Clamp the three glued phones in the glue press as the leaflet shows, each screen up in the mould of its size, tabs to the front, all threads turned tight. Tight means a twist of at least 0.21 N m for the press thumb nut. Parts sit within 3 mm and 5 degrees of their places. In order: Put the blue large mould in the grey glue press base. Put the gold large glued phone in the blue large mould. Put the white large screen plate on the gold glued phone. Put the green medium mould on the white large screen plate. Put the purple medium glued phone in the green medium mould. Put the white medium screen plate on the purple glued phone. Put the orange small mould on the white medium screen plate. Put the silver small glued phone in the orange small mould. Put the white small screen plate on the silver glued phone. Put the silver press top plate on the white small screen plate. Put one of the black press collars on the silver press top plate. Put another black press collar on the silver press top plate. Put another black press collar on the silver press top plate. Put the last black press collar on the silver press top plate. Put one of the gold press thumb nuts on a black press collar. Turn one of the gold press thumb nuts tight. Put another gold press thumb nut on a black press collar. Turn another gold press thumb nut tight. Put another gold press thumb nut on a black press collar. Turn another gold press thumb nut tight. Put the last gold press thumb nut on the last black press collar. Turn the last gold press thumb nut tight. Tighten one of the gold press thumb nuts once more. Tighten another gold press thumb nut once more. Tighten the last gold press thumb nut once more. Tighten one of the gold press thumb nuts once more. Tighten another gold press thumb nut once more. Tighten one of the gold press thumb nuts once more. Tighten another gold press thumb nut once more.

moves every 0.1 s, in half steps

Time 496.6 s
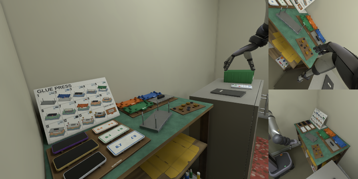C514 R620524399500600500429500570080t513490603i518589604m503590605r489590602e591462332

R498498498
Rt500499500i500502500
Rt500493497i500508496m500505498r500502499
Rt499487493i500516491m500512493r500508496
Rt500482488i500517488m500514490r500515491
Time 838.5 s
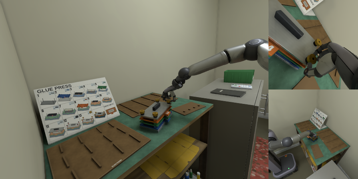C514 R543571432501600499424501565015t514520590i514559591m506537562r491534555e625503388

R498498498500504500500t500498500i501495500
R498500498500508500500t500505498i501493497m500500499r500500499
R498500498500516500500t501513495i502487493m500500497r500500498
R501498496502522500500t503520492i504483490
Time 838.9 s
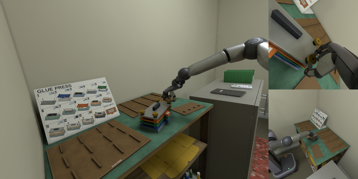C514 R542571432500600499428501569013t513520590i514556591m506537561r491534554e624502387

R501498496502526500500t503519492m500500497r500500498
R500498498502528500500t504521491i504481490m500500497r500500498
R500498498500528500500r500500498
R498498498500528500500m500500497r500500498
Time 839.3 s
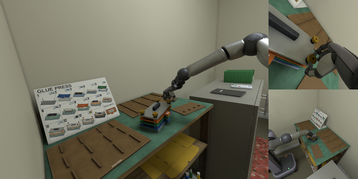C514 R543571432500600500441500581012t512521591i514556592m506537557r491534551e620498385

R498498498500528500500r500500498e479486490
R498498498500528500500
R498498498500528500500m500500498r500501498
R500498498500528500500
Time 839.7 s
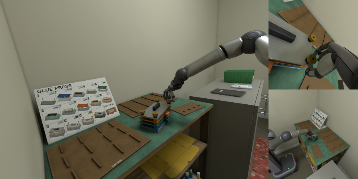C514 R543571432500600500456500590012t511521591i514556592m506537555r491535549e616496383

R500498498500530500500
R500498498500530500500i504481489m500501498r500501498
R500498498500530498500
R498498498502528498500
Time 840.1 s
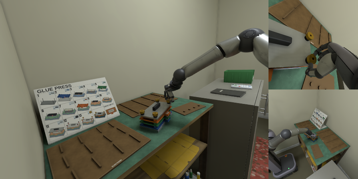C514 R543571432500600499473501596012t511522591i515555592m506538553r491536547e612494381

R498498498502528500500
R498498498500528500500
R498498498500528500500e478502496
R498498498500528500500t508520490
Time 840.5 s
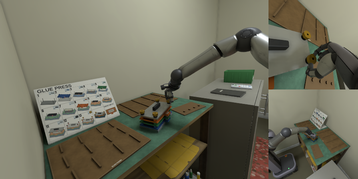C514 R543571432500600500487500599012t510522591i515555592m506538552r491536547e607493379

R498500498500530500500
R498500498500530500500
R498498498500530500500
R498498498500528498500
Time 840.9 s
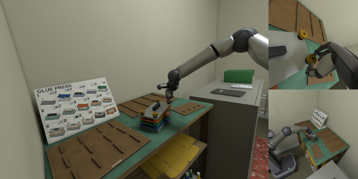C514 R543571432500600500507500600012t511522591i515555592m506538552r491536547e603493378

R498498498500528500500
R498498498500522500500
R498500498500516500500
R498500498500512500500
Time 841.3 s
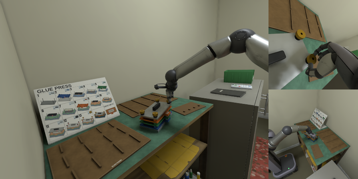C514 R543571432500600500519500598012t511522591i515555592m506538552r491536547e600494377

R498498500500512500500t508520489
R498498500500510500500
R498498500500510498500
R498498500500510500500
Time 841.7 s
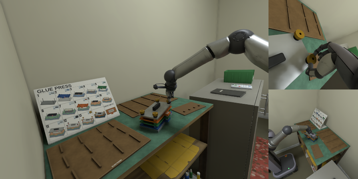C514 R543571432500600500525500597012t511522591i515556592m506538552r491536547e598494376

R498500500500510500500
R498500500500510500500t509520489
R498500500500512500500
R498500500500512500500
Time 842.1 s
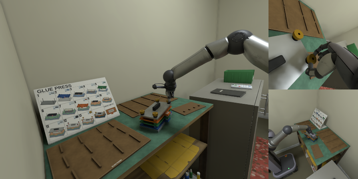C514 R543571431500600500530500595012t511522591i515556592m506538552r491536547e597495376

R498500500500512500500
R498500500500510498500
R498500500500510498500e493508503
R498500500500510500500
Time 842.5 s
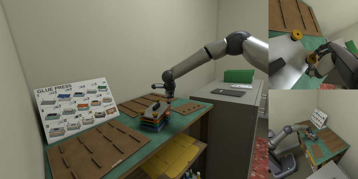C514 R543571431500600500536500593012t511522591i515556592m506538552r491536547e595496376

R498498500500512500500t510521489i503482490
R498498500500512500500
R496500499500510500500
R498500500500510500500
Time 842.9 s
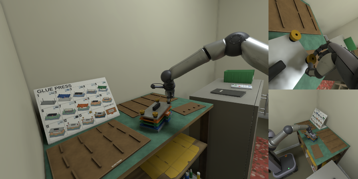C514 R543571431500600499541500591012t512522591i515556592m506538552r491536547e595496376

R498500500500510500500
R498500500500512500500
R498500500500512500500
R498500500500512500500
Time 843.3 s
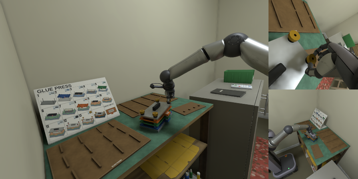C514 R543571431500600499547501588012t512522591i515556592m506538552r491536547e593497376

R498500500500510500500
R498500500502510500500
R498500500502510500500
R498500500500512498500
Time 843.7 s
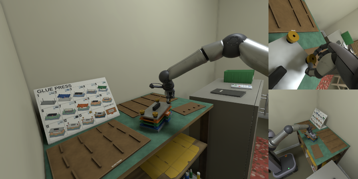C514 R543571431500600500551500586012t512522591i515556592m506538552r491536547e592498376

R498500500500512498500
R498500500500512500500
R498500500500512500500t510521488
R498500500500510500500
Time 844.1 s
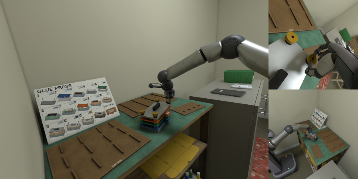C514 R543571431500600500557500582012t513522591i515556592m506538552r491536547e591499376

R498500500500510500500
R498500498500512500500
R498500500500512500500
R498500500500512500500
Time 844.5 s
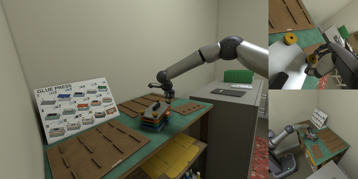C514 R543571431500600500561500579012t514522591i515556592m506538552r491536547e589500375

R498500500500510500500
R498498498500498500500
hold
hold
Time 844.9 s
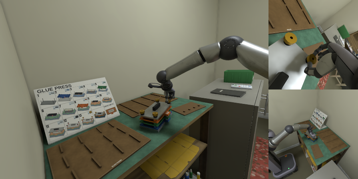C514 R543571431500600500561500579012t514522591i515556592m506538552r491536547e589499375

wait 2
Rt506515494i502486494
R498500500t502505498i500496498
Rt500499500i500501500
Rt500497500i500502500
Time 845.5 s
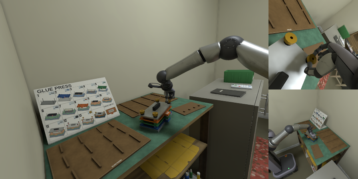C514 R543571431500600500561500579012t514522591i515556592m506538552r491536547e589499375

Rt500496501i500504500
Rt499495501i499505500m500500501
Rt500497500m500499504r500499504
Rt500499499m500498506
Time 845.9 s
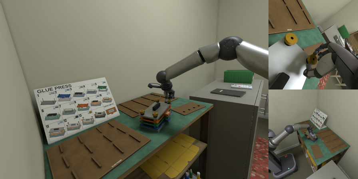C514 R542571432500600500561500579020t514517592i515561592m506537554r491536548e589500375

Rm500499506r500499504
Rm500500505r500499504
R500492498m500501504r500499504
R500472498500496500500
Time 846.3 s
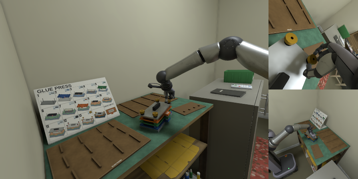C514 R542571432500600500561500579020t514517591i514562592m506536561r491534553e589500375

R496456501500486500500r500500502
R484460509500456500500
R474476518500426500500e541482510
R467490524500406500500e553490522
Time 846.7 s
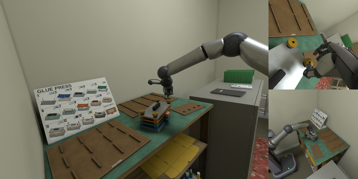C514 R540565433500600500542500591020t514517591i514562592m506537562r491534555e593496375

R463496526500398500500e558500529
R463496526500394502500e559512535
R461498523500392502500e559526541
R463498524500392502500e554544549
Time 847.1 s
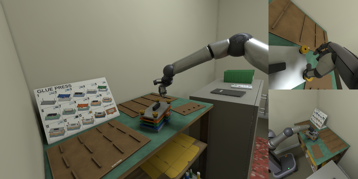C514 R533564438500600499479501598020t514517591i514562592m506537562r491534555e603498381

R463500526502396502500e543562553
R467508524502408502500e530572548
R476518522502424500500e515574539
R485530514502452500500
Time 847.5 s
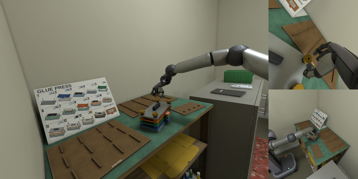C514 R528565442500600499433501574020t514517591i514562592m506537562r491534555e608509389

R493534505
R496526497
hold
hold
